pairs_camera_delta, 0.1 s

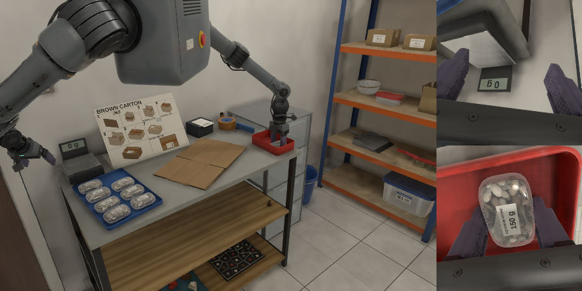R 309 -6 1545, 3 90 44, 57 34 -74, 55. L -704 65 1173, 0 48 88, -100 5 -3, 94. Base. Camera 714, -3 -90 -44

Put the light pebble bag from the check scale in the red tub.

R: position x=+2 y=+6 z=+3 rotation rx=+0.2 ry=+0.1 rz=-0.1 grip=-15 | L: position x=+0 y=+0 z=+0 | base forward=+0 left=+0 turn_left=+0.0
